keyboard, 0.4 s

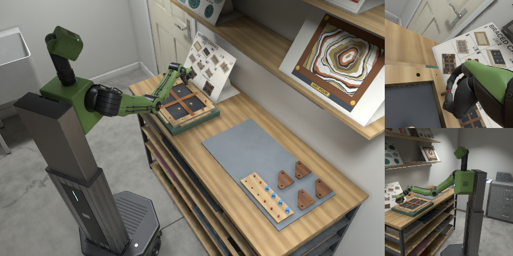R -94 1224 1674, 24 97 4, 25 -10 96, 0, tips 17 36 106, 22 54 107, 7 45 63, -10 43 56. Base. Camera 1294, -4 70 72, 100 6 0

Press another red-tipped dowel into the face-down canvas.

> r1
